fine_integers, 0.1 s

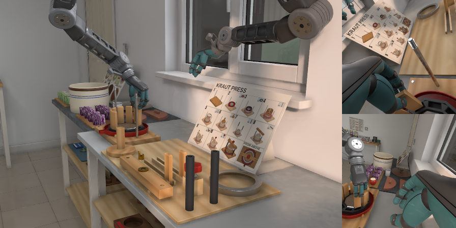R 399 -67 312, -3 45 -89, 87 45 20, 20, tips 15 29 124, 23 64 125, 6 64 126, -10 40 66. L 433 191 152, 1 1 -100, 21 98 1, 7, tips 15 -34 124, 23 -56 126, 6 -57 125, -10 -42 56. Base. Camera -1046 -229 466, 96 17 -22, 18 -98 0
39892,-6733,31237,-14221,-24455,-5611,1986,1503,2924,12437,2322,6378,12539,607,6442,12550,-991,4025,6592,43284,19106,15178,3336,31126,200,730,1481,-3383,12415,2335,-5567,12557,568,-5660,12493,-980,-4230,5577,0,0,0

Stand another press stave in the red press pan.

39887,-6719,31238,-14220,-24453,-5613,1989,1486,2897,12434,2352,6320,12506,611,6460,12558,-989,4024,6599,43253,18960,14718,3179,31151,274,0,1627,-4801,11920,2179,-4756,12252,543,-5066,12212,-978,-4234,5569,15,13,-1
